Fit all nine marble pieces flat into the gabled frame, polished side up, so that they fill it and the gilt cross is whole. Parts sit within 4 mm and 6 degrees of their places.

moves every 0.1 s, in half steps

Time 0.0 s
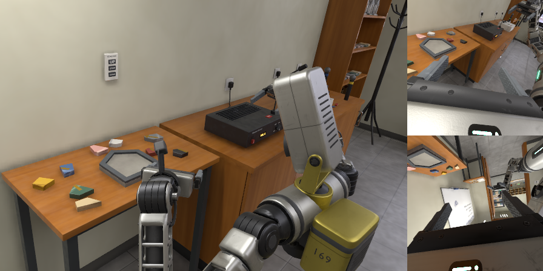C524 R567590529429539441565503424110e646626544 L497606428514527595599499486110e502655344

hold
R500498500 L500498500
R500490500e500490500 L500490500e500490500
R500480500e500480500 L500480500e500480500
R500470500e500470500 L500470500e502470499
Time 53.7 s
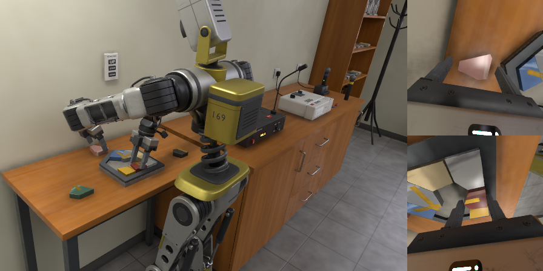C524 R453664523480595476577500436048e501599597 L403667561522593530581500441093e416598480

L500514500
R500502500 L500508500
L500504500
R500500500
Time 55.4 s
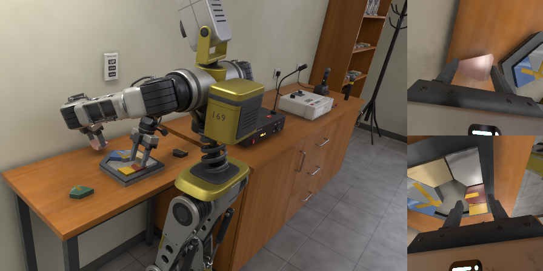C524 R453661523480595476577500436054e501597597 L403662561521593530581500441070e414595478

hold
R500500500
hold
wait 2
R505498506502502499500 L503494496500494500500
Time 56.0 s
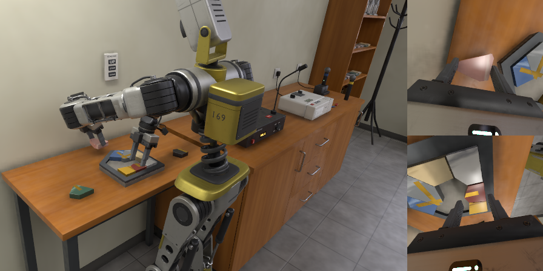C524 R453660523480595476577500436054e501597597 L403661561522593530581500441070e414595478

R515498517505506496527 L506490495500486500500
R534496542508512494500 L513486485500476500500
R551494564509516491500 L521482479500468500500
R563494580511516490500e557472548 L528484471500462500500
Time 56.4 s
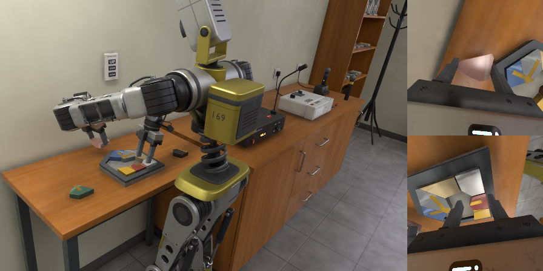C524 R459659531483597482572500430054e506595602 L406658559516593533590500456070e412594471

R571494588510516488500 L532490469500462500500
R573498591510516488500 L533496466500464500500
R574500589510516488500 L533498468499464498500
R574506589510516488500 L533498468501462497500
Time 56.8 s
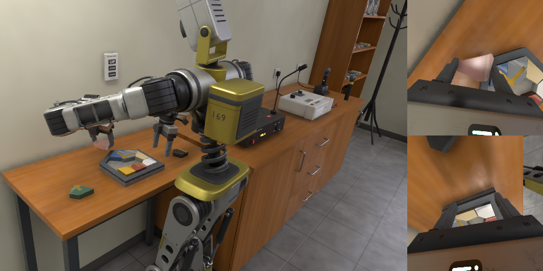C524 R475658550488599491563500422081e523589612 L413657552506593536598500482070e410594461

R572510589509518487500 L533498466502462499500
R567518583507518488500 L532500465500462500500
R559524571507516488500e565480511 L533502466498462501500
R542522551506512490500 L531500467500464500500
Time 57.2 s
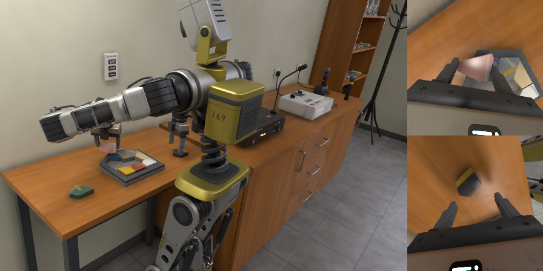C524 R489662568497600498553500415081e541585616 L420657545496593537600501510070e410596454

R523514529505508493500 L533500466499464498500
R510508511 L532500465499462498500
L532500465500462500500
L532498465500462500500
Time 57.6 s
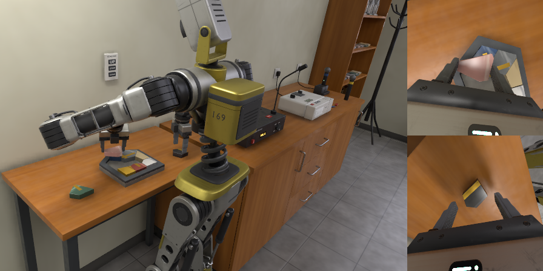C524 R492664572500600500550500413081e543584616 L427657537486593534593500536070e412600450

L533500466500464500500
L533502466500464500500e510518497
L533504466500464500500e511518499
L531504467500462500500e512522501
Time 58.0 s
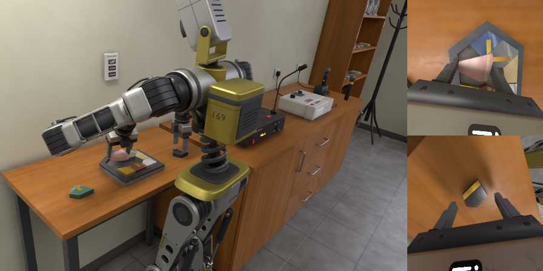C524 R492664572500600500550500413081e543584616 L433657530478593529580500560070e414604449

L525506470500464500500
L516506479500472500500
R500500500 L510504488500480500500
hold
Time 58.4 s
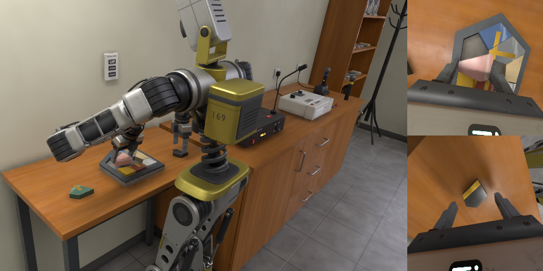C524 R492664572500600500550500413081e543584616 L437658525472593525566500575070e417608450

L502500499
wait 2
L500502500
L500504500
R501502497 L502510499
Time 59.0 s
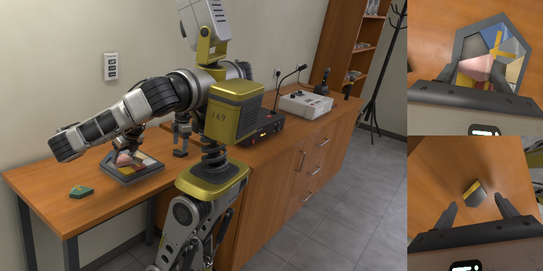C524 R492664572500600500550500413081e543584616 L438659525472593524565500576070e417609450

R501506497 L502516499
R501514497 L500520500
R500518500 L499520498
R501520502 L501516497
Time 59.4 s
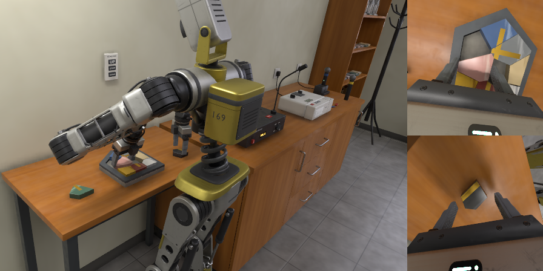C524 R492666571500600500550500413081e542586616 L438663525472593524565500576070e418610449

R500518500 L503512496
R500512500 L501506497
R500506500 L500502500
hold
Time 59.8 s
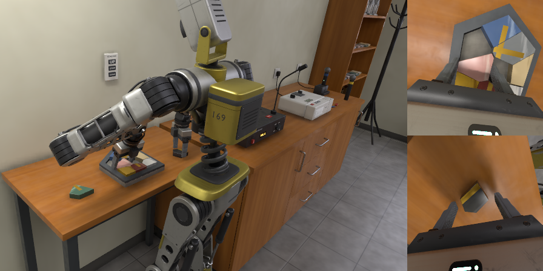C524 R492669571500600500550500413081e542587616 L438665525472593524565500576070e419610448

hold
R500500500500500500460 L500502500500498500510
R500500500500500500460 L500502500500498500506
R500500500500500500460
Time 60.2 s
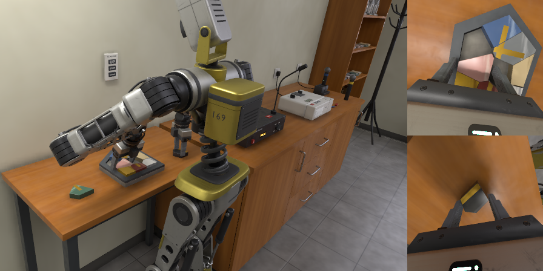C524 R492669571500600500550501413057e542587616 L438665525472593523564500577076e419611449

R500500500500500500490
R500500500500500500490
R500494500500500500490 L500496500
R500486500 L500492500
R500474500 L500486500
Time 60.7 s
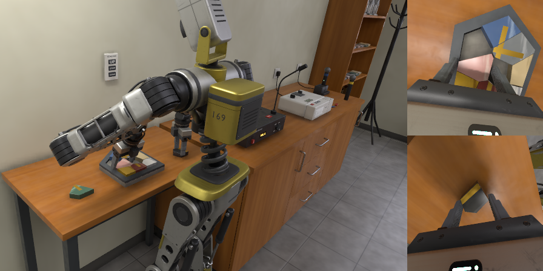C524 R492668571500600500550500413057e542586616 L438664525472593523564500577076e419611449

R500466500 L500482500
R500466500 L500480500
R500472500 L500482500
R500484500
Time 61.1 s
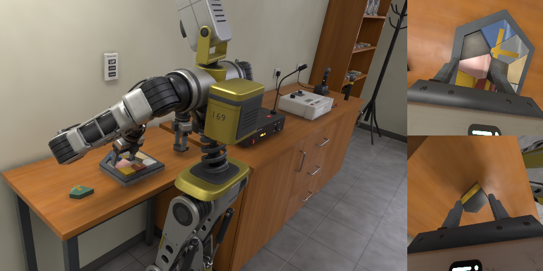C524 R492662571499600500550500413057e544584617 L438661525472593523564500577076e418609449

hold
L500500500
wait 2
L500500500
R499496498500496500500 L499500498500504500500
R496492497500490500500 L498498496499512498500
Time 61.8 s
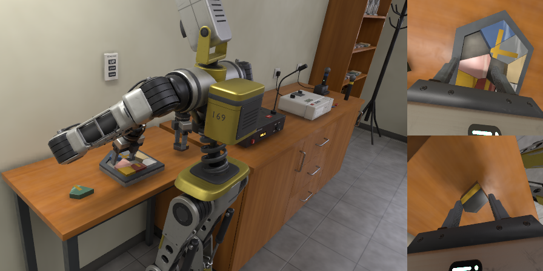C524 R492661571500600500550500414057e544583617 L438660525472593524565500576076e418609449

R493488495500480500500 L493494490496520497511
R488484488500468500500 L488492479494530496500
R481484485500462500500e468486502 L481492469493536495500
R479486484500460500500e462490499 L478494464492538493500
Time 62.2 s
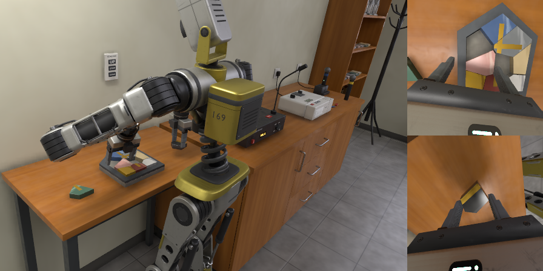C524 R490658569499600500567501426057e540582617 L436659520479595525579501561087e415603442

R481490483499460498500 L478496464492538493500
R481496483500462500500 L478500464491538495500
R479498484500462500500 L477500462491536495500
R478500482500460500500 L475500461491536495500
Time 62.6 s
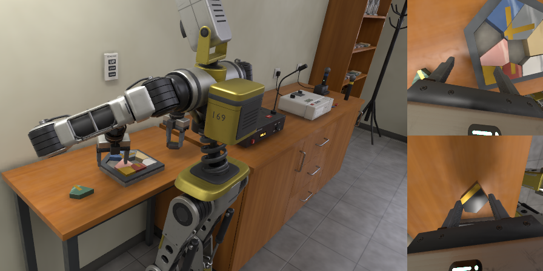C524 R485657565500600500586500449057e532581616 L431658513490597523593500537087e413595432

R478500482500460500500 L475500461492538497500
R478500482500460500500 L475502463490538498500
R481498483500460500500 L476502460490538498500
R481498483500462500500 L476500460490538498500
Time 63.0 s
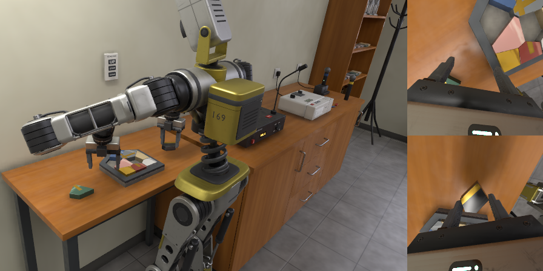C524 R481657562500600500596500473057e525581615 L426658505497598519599500514087e414589425

R479500484500462500500 L475500461489538501500e500472478
R478500482500460500500 L475500461489538501500
R480500481500460500500 L475500461489538501500
R480498481500462500500e466490490 L474500459490538503500
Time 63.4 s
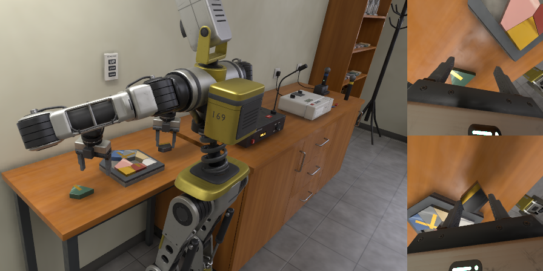C524 R476657558500600500600500506057e518581613 L420658496502599511598500482087e414584420

R479498484500462500500 L475504461492538502500
R477498485498460501500 L472508460490538503500
R480500481498460501500 L473514462491538504500
R480500481500460500500 L476520465491538504500
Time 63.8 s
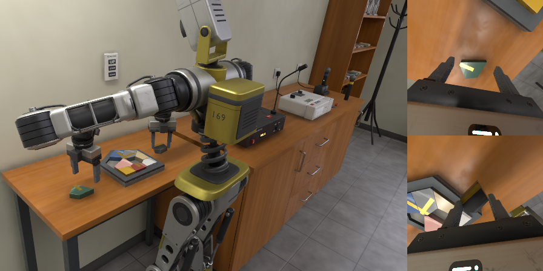C524 R472657554500600500594500535057e511579610 L414660488502600504589500455087e416582417

R479500484500460500500 L482522473493532503500
R479498484500462500500 L488518484495524503500
R479498484500462500500 L494512492496514502500
R480498481501460502500 L498506496498506501500
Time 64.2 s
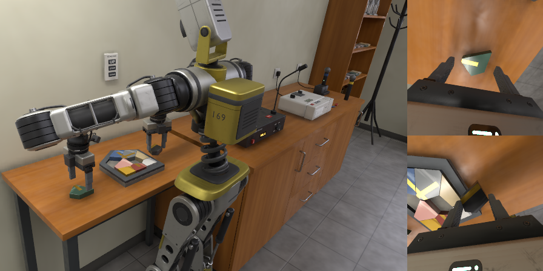C524 R467657550500600500580500560057e505579607 L412664483500600500579500439087e416582416

R478500482501460502500
R478500482500460500500
R479498484500462500500
R480498481500462500500
